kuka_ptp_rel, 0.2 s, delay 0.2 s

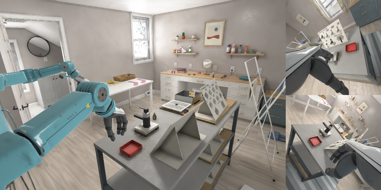R joints 77 62 -64 100 85 -66 0, 507 -291 342, 0 0 -100, 82 57 0, 28, tips 15 25 124, 21 68 125, 4 68 125. L joints 80 63 -69 100 86 -64 1, 506 289 342, 0 0 -100, -82 57 0, 96, tips 15 12 123, 21 -106 124, 4 -106 125. Torso joints 465. Base. Camera 350 -793 665, 46 83 -32, 87 -49 -4

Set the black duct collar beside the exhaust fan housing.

R: PTP_REL {A1 -0.10, A2 0.10, A3 0.03, A4 -0.21, A5 0.19, A6 0.11, A7 -0.32}
L: PTP_REL {A1 0.09, A2 -0.21, A3 -0.05, A4 0.03, A5 -0.19, A6 -0.11, A7 0.25}
SET_base({forward 1.5, left 58.1, turn_left -4.51})
